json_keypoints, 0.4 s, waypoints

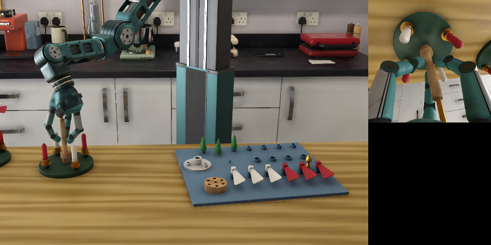R 588 66 99, 5 -17 -98, 29 -94 18, 22, tips 0 -20 152, 16 9 152, -16 9 152. Base. Camera 1216 1168 600, -68 -65 -35, -69 72 1
{"arm": {"points": [581.6, 86.5, 216.8, 582.1, 85.9, 95.0, 594.2, 46.7, 102.4], "thumb": [0.0, -19.9, 152.0], "index": [16.4, 9.5, 151.6], "middle": [-16.1, 9.3, 152.1]}, "base": [0.0, 0.0, 0.000]}

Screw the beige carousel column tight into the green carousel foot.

{"arm": {"points": [568.3, 73.5, 216.8, 568.3, 73.4, 94.8, 607.9, 56.9, 102.6], "thumb": [0.0, -19.7, 151.9], "index": [17.3, 9.8, 152.0], "middle": [-17.7, 10.6, 152.3]}}
